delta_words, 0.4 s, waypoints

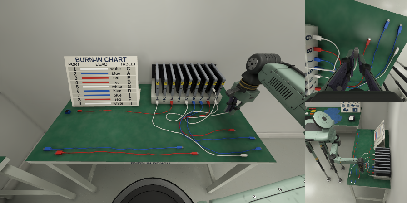R 386 441 400, 0 100 0, 23 0 -97, 11. Base. Head 0 43. Camera 1352, 0 69 73, 100 0 0

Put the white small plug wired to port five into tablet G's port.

R left 31 up 42 away 24 ccw 27 close 10 B500500500
